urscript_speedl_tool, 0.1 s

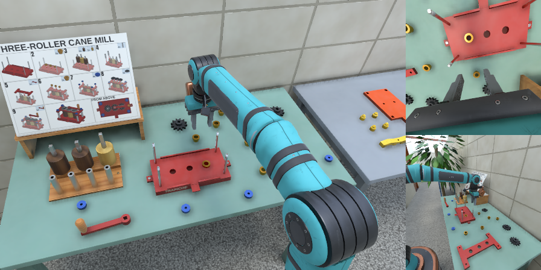R 22 715 745, 0 100 0, -95 0 -30, 46. Camera 869, 3 72 69, 100 -4 0

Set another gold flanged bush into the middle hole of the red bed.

speedl(in_tool([-0.128, -0.004, 0.157, 0.00, 0.01, 0.07]), a=5)
rq_move(148)
